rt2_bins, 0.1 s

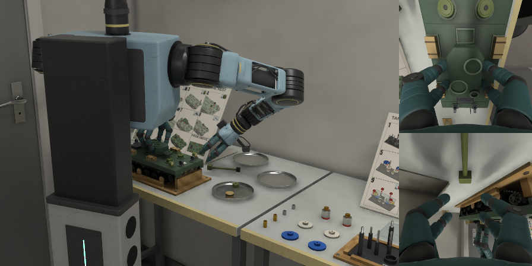R 471 -102 846, -9 71 -69, -99 -13 0, 48, tips 18 -32 131, 19 32 131, -19 32 131, -19 -32 131. L 360 53 892, 1 1 -100, -94 35 0, 49, tips 19 32 130, 19 -33 131, -19 -33 131, -19 32 131. Base. Camera -1106 -678 1449, 89 34 -30, 36 -93 0

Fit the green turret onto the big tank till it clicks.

0 128 128 128 128 128 128 144 128 128 128 128 128 128 128 128 128 128 128 128 128 128 127 128 128 128 178 128 128 128 128 128 128 128 128 128 128 128 128 128 128 128
